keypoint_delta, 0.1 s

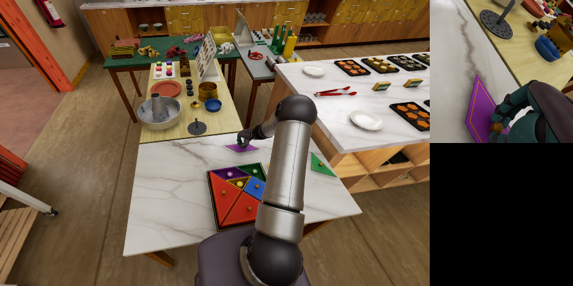R 161 795 656, 1 100 0, -63 0 78, 10, tips 15 33 125, 24 58 126, 6 59 126, -10 40 66, -21 39 60. Base. Camera 826, 0 76 65, 100 0 0

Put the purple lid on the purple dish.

R500501500494500507507500491t501513496i499496498m500497498r500500498l500500498 B500500500
